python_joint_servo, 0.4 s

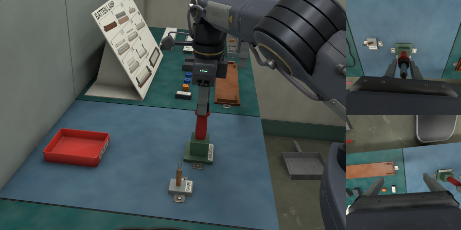R joints 22 5 -5 100 -19 66 -20, 359 -428 183, 0 0 -100, 0 100 0, 110. L joints -31 68 36 57 -45 83 -116, 449 -193 138, 0 1 -100, -6 -100 -1, 36. Torso joints 471. Base. Camera 432 561 524, 10 -87 -48, -99 -13 4
right.servo_j([0.379, 0.095, -0.090, 1.752, -0.330, 1.152, -0.357])
right.gripper.move(0.110)
left.servo_j([-0.549, 1.179, 0.629, 1.003, -0.792, 1.457, -2.033])
left.gripper.move(0.036)
torso.move(0.471)
base.move(0.000, 0.000, 0.000)

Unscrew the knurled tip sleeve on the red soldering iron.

left.servo_j([-0.532, 1.186, 0.668, 1.012, -0.829, 1.460, -2.319])
left.gripper.move(0.000)
